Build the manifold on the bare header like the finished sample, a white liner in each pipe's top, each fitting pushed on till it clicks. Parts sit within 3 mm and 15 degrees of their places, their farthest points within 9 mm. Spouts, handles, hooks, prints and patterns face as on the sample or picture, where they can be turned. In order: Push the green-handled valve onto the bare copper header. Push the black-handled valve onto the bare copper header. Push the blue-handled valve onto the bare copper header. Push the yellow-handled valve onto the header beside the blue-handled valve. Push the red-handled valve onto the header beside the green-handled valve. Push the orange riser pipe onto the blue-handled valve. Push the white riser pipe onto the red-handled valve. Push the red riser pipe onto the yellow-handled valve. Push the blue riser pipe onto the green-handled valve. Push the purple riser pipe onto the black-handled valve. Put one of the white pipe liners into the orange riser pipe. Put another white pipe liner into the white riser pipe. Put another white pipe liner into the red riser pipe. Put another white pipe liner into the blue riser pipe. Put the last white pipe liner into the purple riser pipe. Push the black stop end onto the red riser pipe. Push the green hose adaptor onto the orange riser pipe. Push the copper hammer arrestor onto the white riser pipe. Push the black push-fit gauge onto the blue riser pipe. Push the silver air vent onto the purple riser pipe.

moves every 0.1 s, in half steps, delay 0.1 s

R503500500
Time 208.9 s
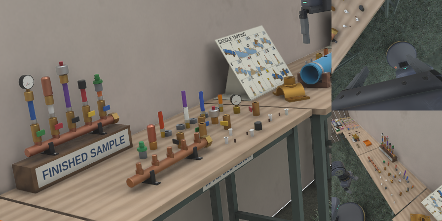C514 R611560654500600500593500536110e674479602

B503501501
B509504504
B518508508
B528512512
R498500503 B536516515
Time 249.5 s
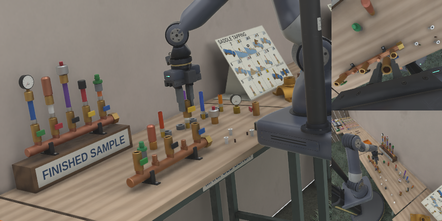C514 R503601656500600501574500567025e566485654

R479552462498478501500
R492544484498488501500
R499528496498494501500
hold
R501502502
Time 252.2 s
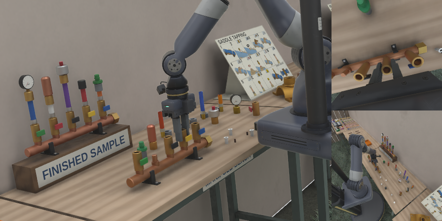C514 R499621649499600500562500578026e549495650

R503528500
R503520500
R503510500
R503508500
hold
hold
R501498502500500500500
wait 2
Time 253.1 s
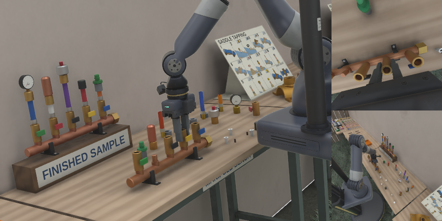C514 R499621649499600500562500578025e549495650

hold
R501500502500500500522
hold
hold
hold
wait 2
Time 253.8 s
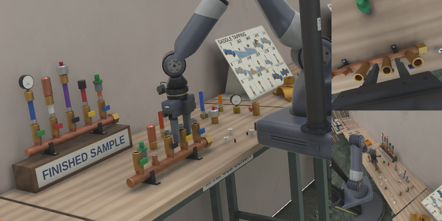C514 R499621649499600500562500578047e549495650

R502492499
R503472500499500498500
R505452503499502498500
R511438514500508500500
R521440532500518500500
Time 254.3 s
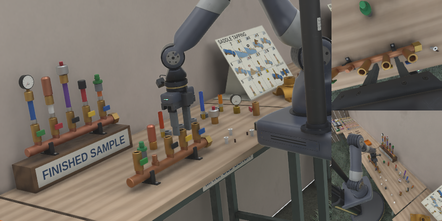C514 R499613650500600500563500578047e553492650

R540460558500528500500
R553480580502538499500
R558498587502544499500
R561506590500548500500
R561506590500552500500
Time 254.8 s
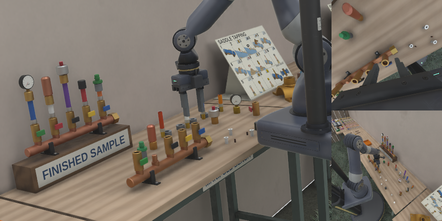C514 R512607668500600500585500553047e566486657

R562506591502558499500
R562508591502562499500
R562508591502564499500
R561508590503564500500
R562508591503566500500
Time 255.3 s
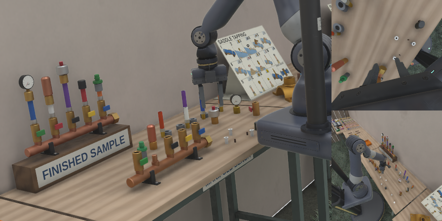C514 R528609693500600500600500499047e573484666

R562508591502566499500
R561508590502566499500
R559508591503566500500
R561506593503566500500
R560508588500562500500
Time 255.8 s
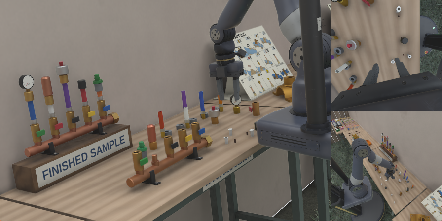C514 R545611717500600500580500440047e578485677

R561508593500562500500
R559508591502556499500
R558508589502552499500
R562512591502550499500
R557518585502544499500
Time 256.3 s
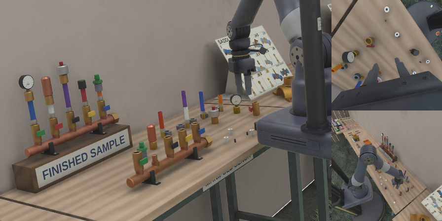C514 R562613742500600500537500407047e583489691

R550526573502536499500
R537534555502526499500
R520534530502516499500
R507526512503508500500
hold
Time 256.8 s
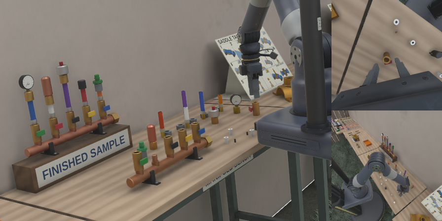C514 R572621757501600500512500401047e586497705

R502502499
R502498499500500500500
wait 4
R499500498
hold
hold
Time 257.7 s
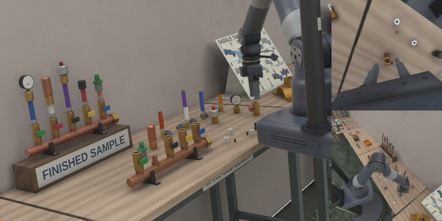C514 R572622757500600501511501401047e586498706

hold
R500510497
R500524497
R502530499
R500530500
R500530500
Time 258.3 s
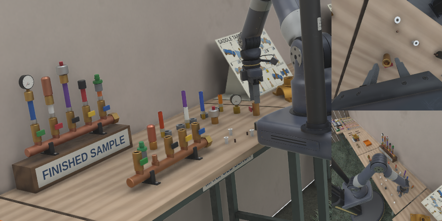C514 R572626757500600501511501401047e585500709

R502530499
R502522499
R502512499
R500504500
hold
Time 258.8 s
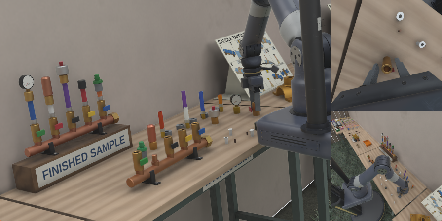C514 R572633757500600501511501401047e584504713

hold
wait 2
R502500499500500500460
R502500499500500500460
R502498499500500500460
R502498499500500500464
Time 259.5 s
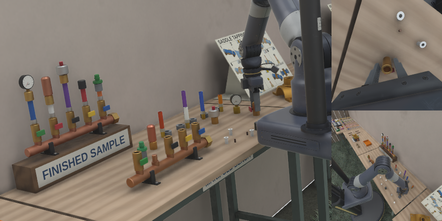C514 R572633757500600501511501401036e584504713

hold
hold
R500486497500498500500
R499464496500496500500
R489444483500490500500
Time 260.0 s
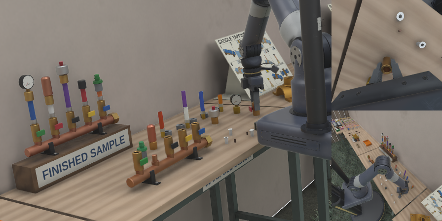C514 R572632757500600500512500401025e584503712

R471432459500482500500
R458436436500476500500
R449450423498470501500
R444466416498466501500
R440474412498464501500
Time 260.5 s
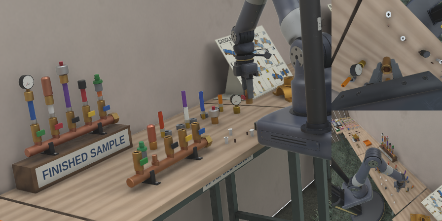C514 R563617745500600501530501404025e583492697

R440480412498462501500
R439480410500460500500
R442482413500458500500
R442482413498456501500
R439482410498452501500
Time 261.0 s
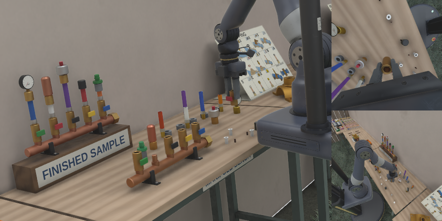C514 R546611721500600501562501422025e578486681

R440480412498452501500
R442480411498452501500
R442482413498452501500
R439482413498450501500
R440482415497450500500
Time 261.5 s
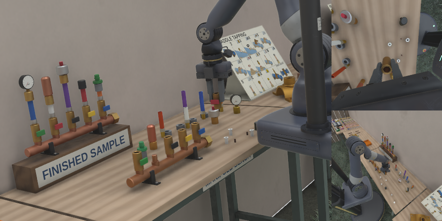C514 R530606696500600501590501457025e576483668

R442482413497450500500
R440482412498450501500
R440482412498450501500
R439482413500452500500
R440482415500454500500
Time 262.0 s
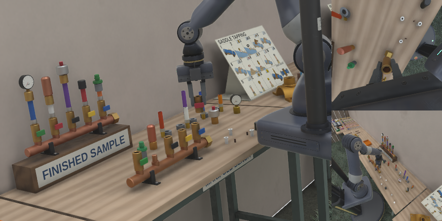C514 R513601672500600500600500504025e571484658

R440482415498454501500
R439484413498456501500
R440488412498458501500
R440494412498460501500
R442498413498462501500
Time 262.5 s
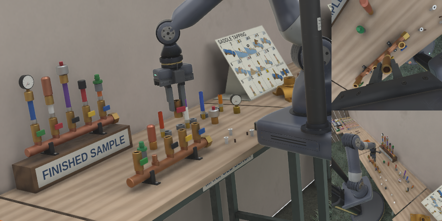C514 R496597648500600501589500546025e562487650

R444508416498464501500
R445522418500468500500
R453538430500472500500
R464554447498476501500
R480554470498484501500
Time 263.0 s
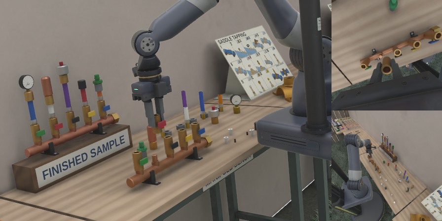C514 R479604624500600501568500574025e546499638

R493542488498492501500
R499524498498496501500
R501508502
hold
hold
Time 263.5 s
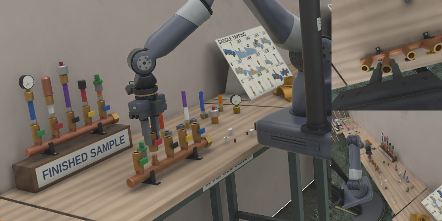C514 R477612621499600500563501578025e542502636

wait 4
R503498503
hold
hold
hold
R501508502502502499500
R500518503502504499500
